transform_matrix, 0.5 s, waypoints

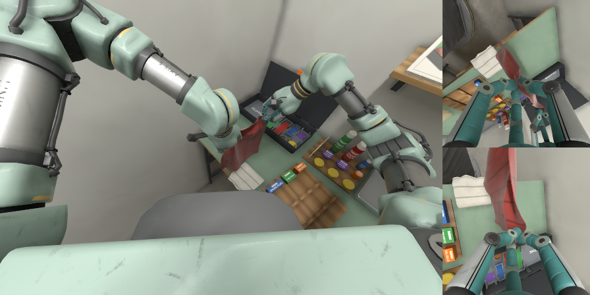R 515 -197 1056, 15 45 -88, 99 -2 15, 1, tips 0 2 145, -7 9 142, -9 -7 146. L 408 -42 1058, 35 -15 -93, 78 59 20, 0, tips 0 10 144, 3 -4 142, -7 -4 143. Base. Head -3 56. Camera 97 -6 1493, 55 -3 -83, -5 -100 0
right matrix: -0.046 0.988 0.146 0.515 0.893 -0.025 0.449 -0.197 0.447 0.151 -0.882 1.056; gripper: 0.001; thumb: 0.000 0.002 0.145; index: -0.007 0.009 0.142; middle: -0.009 -0.007 0.146
left matrix: -0.515 0.785 0.346 0.408 0.795 0.588 -0.151 -0.042 -0.321 0.197 -0.926 1.058; gripper: 0.000; thumb: 0.000 0.010 0.144; index: 0.003 -0.004 0.142; middle: -0.007 -0.004 0.143
base: 0.000 0.000 0.000
head: -0.053 0.979

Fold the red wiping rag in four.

right matrix: -0.418 0.895 0.159 0.528 0.840 0.314 0.442 -0.206 0.346 0.318 -0.883 1.060; gripper: 0.042; thumb: 0.000 0.025 0.127; index: -0.026 -0.015 0.118; middle: 0.028 -0.016 0.116
left matrix: -0.515 0.784 0.346 0.412 0.795 0.588 -0.150 -0.037 -0.322 0.198 -0.926 1.063; gripper: 0.019; thumb: 0.000 -0.011 0.130; index: -0.018 0.011 0.121; middle: 0.018 0.010 0.122
